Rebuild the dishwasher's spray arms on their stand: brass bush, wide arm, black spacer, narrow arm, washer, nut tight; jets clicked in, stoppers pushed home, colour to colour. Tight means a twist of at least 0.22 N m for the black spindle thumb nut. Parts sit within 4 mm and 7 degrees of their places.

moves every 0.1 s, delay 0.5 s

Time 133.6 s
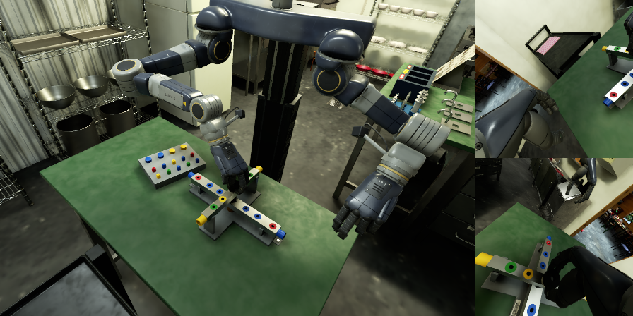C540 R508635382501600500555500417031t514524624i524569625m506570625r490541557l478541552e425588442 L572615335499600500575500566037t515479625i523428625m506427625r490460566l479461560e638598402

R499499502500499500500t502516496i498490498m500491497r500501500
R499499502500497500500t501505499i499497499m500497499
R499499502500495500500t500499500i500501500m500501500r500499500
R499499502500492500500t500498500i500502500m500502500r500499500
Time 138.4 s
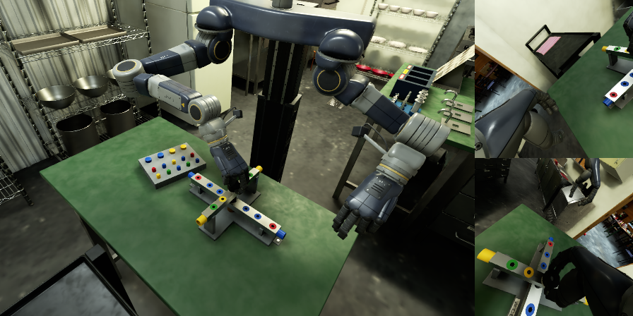C540 R508636382500600500565500424031t514524624i524569625m506570625r490542556l478542551e424585443 L572615335499600500575500566037t515479625i523428625m506427625r490460566l479461560e638598402

R499499502500499501500t502515497i499491498m500491497r500501500
R499499502500498501500t501504499i500497499m500497499r500501500
R499499502500495501500t500499500i500501500m500501500r500499500
R499499502500491500500t500498500i500502500m500502500r500499500
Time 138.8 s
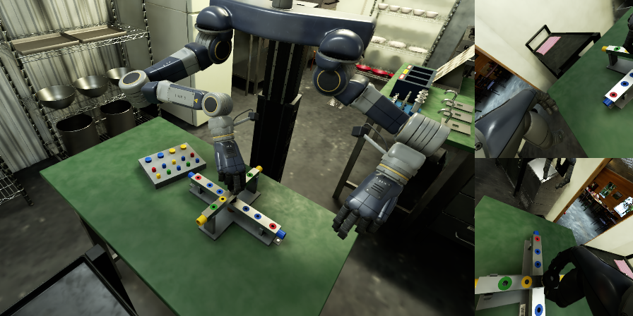C540 R508636382500600500537500407031t514524624i524569626m506570626r490542556l478542551e427593442 L572615335499600500575500566037t515479625i523428625m506427625r490460566l479461560e638598402

R499500502500482500500t499497500i500503500m500503500
R500500502500471500500t499496500i500504500m500504500l500500501
R500500501500464500500t500497500m500504500r500498503l500499501e493484501
R499499500500462500500m501502500r500499506l501498505
R499499501500460500500l501497505
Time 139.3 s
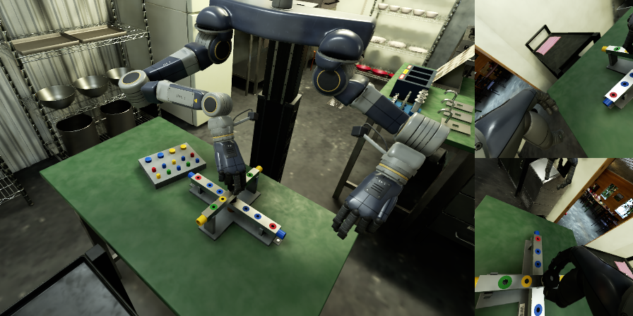C540 R508636382500600500542500409034t515522624i524571626m506571626r490542556l478542551e427592442 L571615335499600500575500566037t515479625i523428625m506427625r490460566l479461560e638598402

R500500502500457500500r500500503l501499505
R500500501499454499500r500500502l500500504
R500499501499452499500m500499499r500500502e524500473
R500499502500451500500r500500502
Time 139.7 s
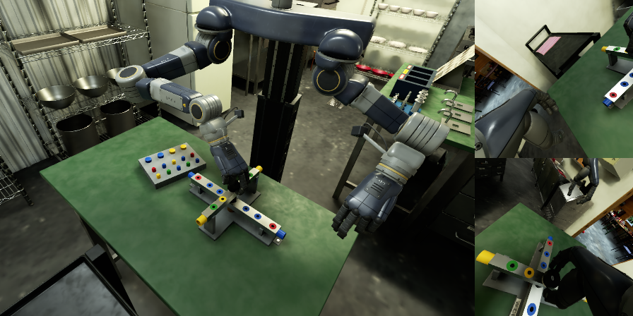C540 R508636382500600500573501432041t515519624i524575626m506575626r490541557l478542551e424588443 L571615335499600500575500566037t515479625i523428625m506427625r490460566l479461560e638598402

R500499502500450500500r500500502e534489466
R500500502500450500500r500500502e537483466
R500499501499451500500
R499499501499453500500e540485474
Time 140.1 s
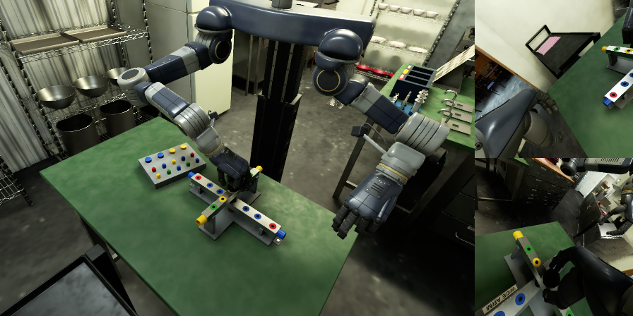C540 R507636381500600500600500499042t515518624i524575626m507576626r490540563l479539558e432589434 L571615335499600500575500566037t515479625i523428625m506427625r490460566l479461560e638598402

R499500502500458500500
R499500502500466501500
R499499501500476500500e520491491
R499499501500486500500
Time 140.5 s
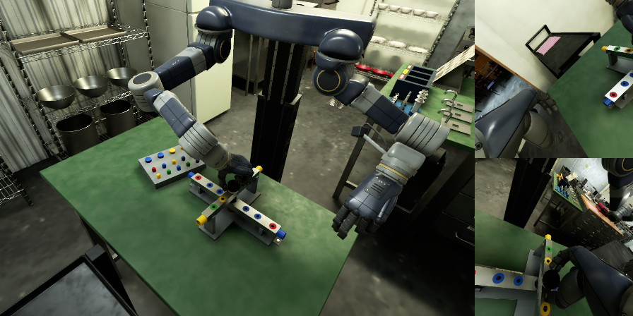C540 R508636382500600500573500568042t515518624i524575626m507575625r490540566l478539559e448584420 L572615335499600500575500566037t515479625i523428625m506427625r490460566l479461560e638598402

R500500502499494500500
hold
hold
R499499501500502500500t500502500i500496499m500498500e501497499
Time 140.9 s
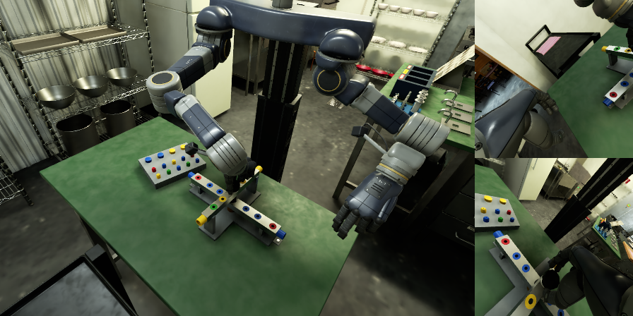C540 R508635382500600500523500597042t515518624i524575626m507575625r490540566l478539559e460579413 L572615335499600500575500566037t515479625i523428625m506427625r490460566l479461560e638598402

R499499501500503500500t500505500i500494499m500496500e500496499
R500500501500504500500i500495500m500496500
R500500502500506500500t500504500i500496500m500496500
R499499502500514500500t500499500i500501500m500496500
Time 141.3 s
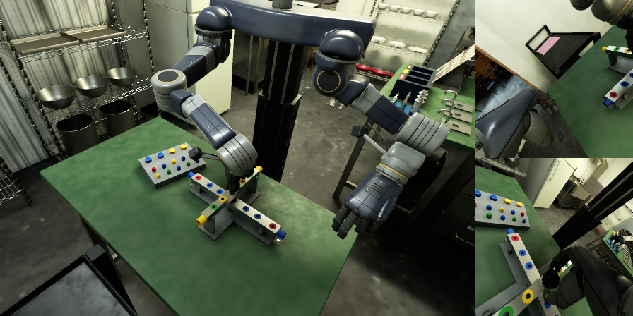C540 R508636382501600500514500599042t515518624i524575626m507575625r490540566l478539559e461578413 L571615335499600500575500566037t515479625i523428625m506427625r490460566l479461560e638598402

R499500502500523500500m500499500
R499500502500534500500t502515497i499493499m499495498r500500499e473507513
R499500501500542500500t503528492i498487497m499490496r500500497l500500497
R499499501500546500500t504533489i498485496m499486495l501500497
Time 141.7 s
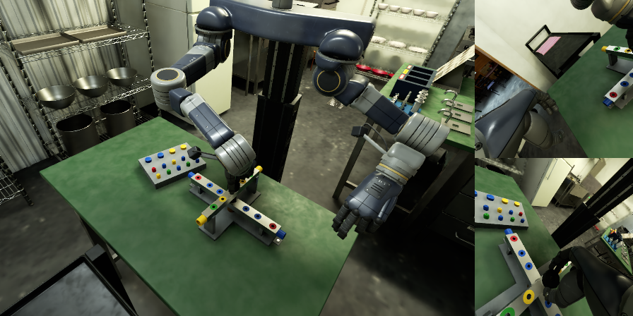C540 R508636381500600500518500598035t515521624i524571625m507572625r490540566l478539559e460578413 L572615335499600500575500566037t515479625i523428625m506427625r490460566l479461560e638598402

R500499502499547500500t504529490r500500497e462509527
R500499502499546500500t504528491r500500497l501501498
R500499501500546499500t503526492i498487497l501501498e467503530
R500499501500547499500t504529490i498485496m500485495r500500497l500500498
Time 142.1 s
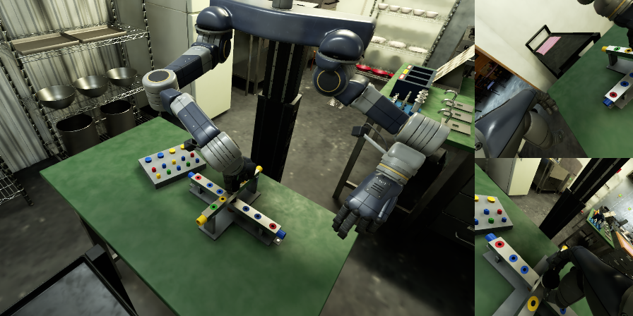C540 R508636382500600500551500586034t514521624i524570625m506570625r490540566l478539559e452580417 L572615335499600500575500566037t515479625i523428625m506427625r490460566l479461560e638598402

R500499501500546500500t504528491i498486496m500486495l500500498
R499499501500543500500t503526492i498487497m500487496r500501497l500500498e481485519
R499499501500539500500t504530490i498485496m499485495l500501498
R499499501500537500500t503527491i498486496m499486495r500501498l500501498e492490508
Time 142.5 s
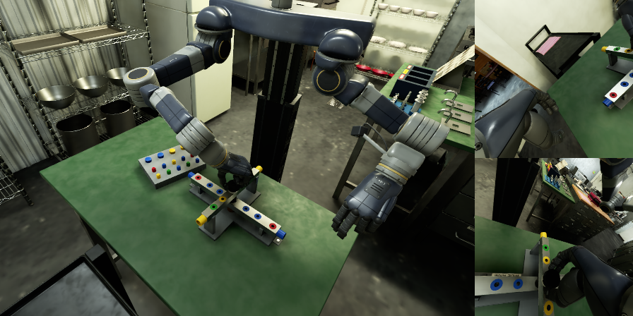C540 R508636382499600500597501524031t514524624i524569625m506570625r490540561l479540555e432584432 L571615335499600500575500566037t515479625i523428625m506427625r490460566l479461560e638598402

R500499502500537500500t504531489i498484495m499484494r500501498e498516507
R500499501500537500500t503527491i498486496m500486495l500501499e507538504
R499499501500534500500t504531489i498484495m500484493r499501499
R499499501500529501500t505534487i498482495m500482493r499502499
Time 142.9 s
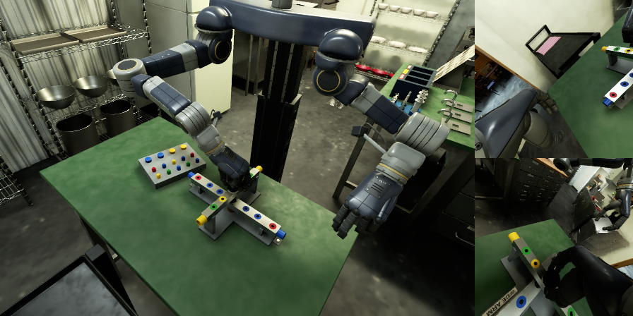C540 R508636382500600500591500458031t514524624i524569625m506570625r490541558l479540553e424579441 L572615335499600500575500566037t515479625i523428625m506427625r490460566l479461560e638598402

R499499501500517501500t505536486i498481494m499481492
Rt505533488i497483495m499483493
Rt504525492i498487496m500487495
Rt504527491i498486496m500486495
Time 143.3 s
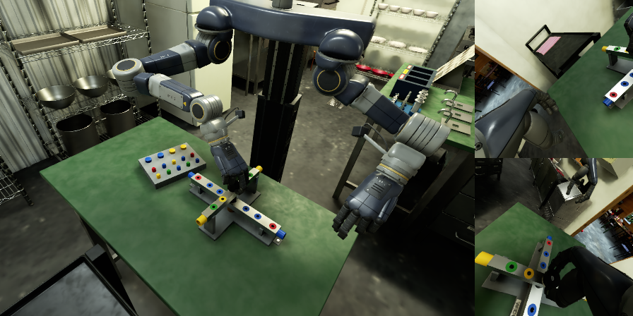C540 R508636382500600500555500417030t514524624i524569625m506570625r490542556l478542551e425589443 L571615335499600500575500566037t515479625i523428625m506427625r490460566l479461560e638598402

Rt503522493i498489497m500489496
R499499501500499500500t500508498i499496499m499496499
R499499501500498500500t499499500i500501500m499501500
R499499502500496500500t500498500i500502500m500502500
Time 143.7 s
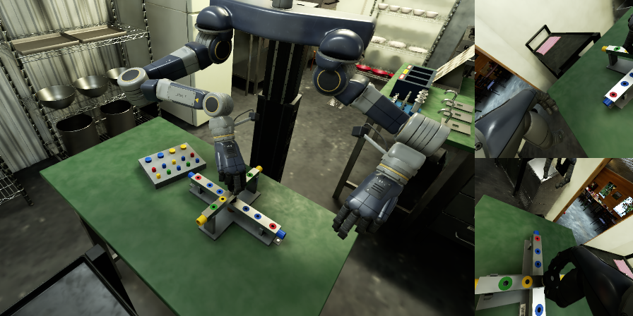C540 R508636382500600500537500407030t514524624i524569625m506570625r490543556l478542551e427591441 L572615335499600500575500566037t515479625i523428625m506427625r490460566l479461560e638598402

R499499502500492500500t500497500i500503500m500503500
R499500502500481500500t500497500i500503500m500504500
R500500502500471500500t500496500i500504500m500504500r500498504l500498504
R499500501500465500500m500501500l500499503e494484501
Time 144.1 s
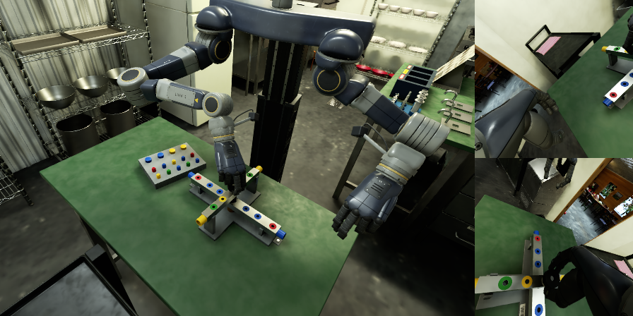C540 R508636382500600500538500408032t515523624i524570625m506571625r490543556l478542551e427590441 L572615335499600500575500566037t515479625i523428625m506427625r490460566l479461560e638598402

R499499501500463500500t500499500i500501500r500498507l501498505
R500499500499462500500r500500504l500500503
R501499501500459499500r500500504l500500503
R500499502500456499500l500500502
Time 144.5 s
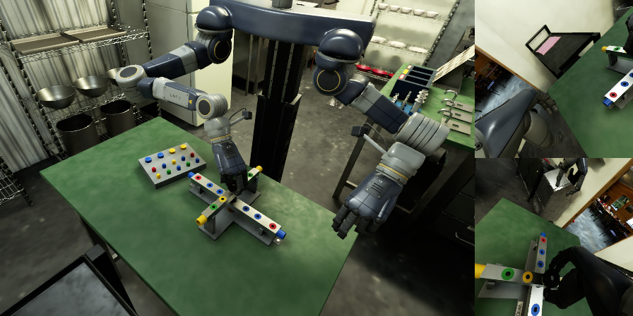C540 R508636382499600500562501422041t515519624i524574625m506576625r490543557l478541552e424588443 L571615335499600500575500566037t515479625i523428625m506427625r490460566l479461560e638598402

R500500502500453500500r500500502e524504474
R500500502500451500500r500500502l501500501
R500499501499451500500l501500501e533491467
R500499501499451500500r500499501e535482467
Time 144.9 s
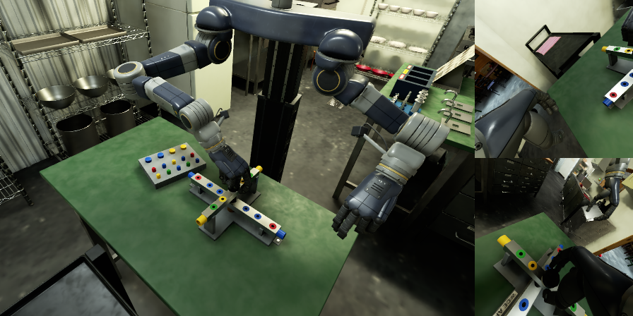C540 R508636381499600500595501470042t515518624i524575625m506575625r490541563l478540557e426587440 L571615335499600500575500566037t515479625i523428625m506427625r490460566l479461560e638598402

R499500502500451500500l500499501
R499499502500452500500e541486473
R499499501500456500500
R499500501500464500500
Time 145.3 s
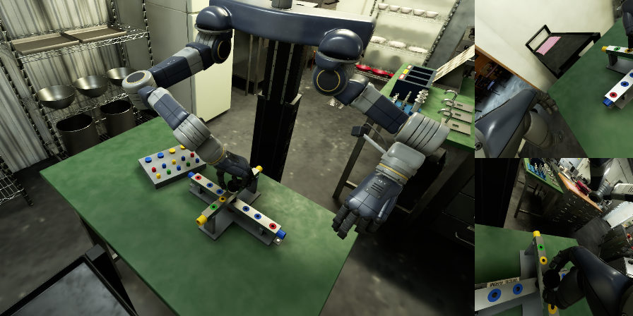C540 R508636382500600500591500541042t515518624i524575625m506575625r490541566l478540558e438587427 L572615335499600500575500566037t515479625i523428625m506427625r490460566l479461560e638598402

R499500502499474500500l501500500
R499500502499484501500e513492494
R499500502500493501500
R500499501500498500500
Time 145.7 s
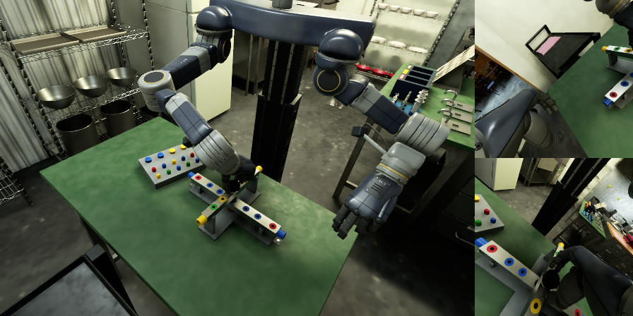C540 R508636382501600500541499591042t515518624i524575625m506575625r490540566l478539559e455580416 L572615335499600500575500566037t515479625i523428625m506427625r490460566l479461560e638598402

hold
hold
R500500502500502500500t500505500i500495500m500495500
R500500502500503500500
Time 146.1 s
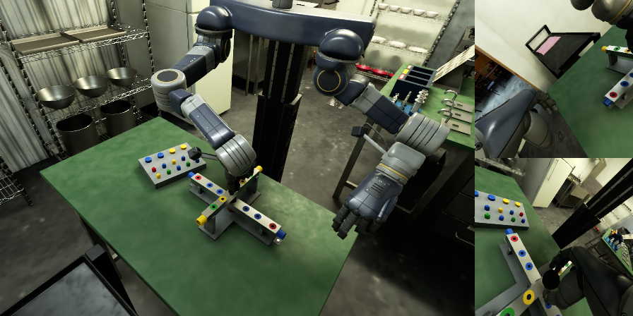C540 R508636382500600500514500599042t515518624i524575625m506575625r490540566l479539559e461578413 L571615335499600500575500566037t515479625i523428625m506427625r490460566l479461560e638598402

R499500502499504500500i500495500m500495500
R499499502499506500500t500499500i500495500m501495500
R499499502500514500500i500495500m501500500
R499500501500523500500t501501500i499499500m500499500
